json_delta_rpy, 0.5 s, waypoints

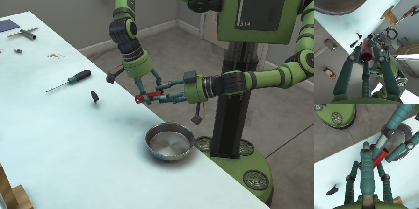R 453 -349 112, 3 34 -94, 57 77 30, 59. L 473 -316 127, -9 -94 -34, 94 -19 29, 37. Camera 1285 -219 712, -79 -10 -60, -13 99 0

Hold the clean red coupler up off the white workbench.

{"right": {"position": {"x": -0.8, "y": -0.6, "z": 0.8}, "grip": 0.48}, "left": {"position": {"x": -0.6, "y": -10.1, "z": -4.0}, "rotation": {"roll": 0.0, "pitch": -0.1, "yaw": 0.5}, "grip": 0.35}}
